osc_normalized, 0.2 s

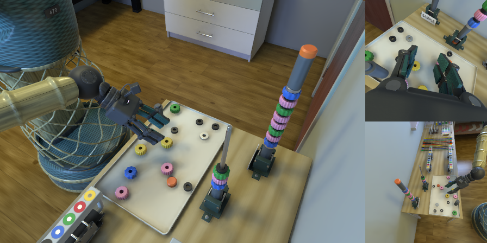R 700 -151 104, 73 23 -64, 30 -96 0, 51. Camera 995 -513 663, -33 57 -75, 87 49 -2

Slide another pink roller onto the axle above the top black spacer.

[-0.198, 0.103, -0.113, 0.000, -0.005, -0.023, 0.10]
